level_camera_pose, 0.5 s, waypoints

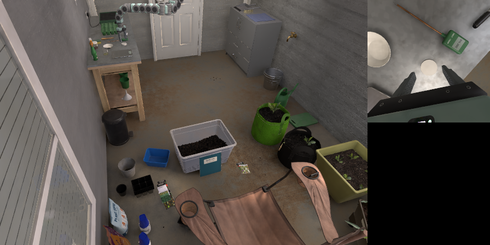R -706 1090 2677, 1 100 0, 45 0 89, 80. Base. Camera 2032, 0 66 75, 100 0 0
R324772919501600500545500589080 B500500500

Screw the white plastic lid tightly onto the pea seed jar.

R324784919500600500545500589080
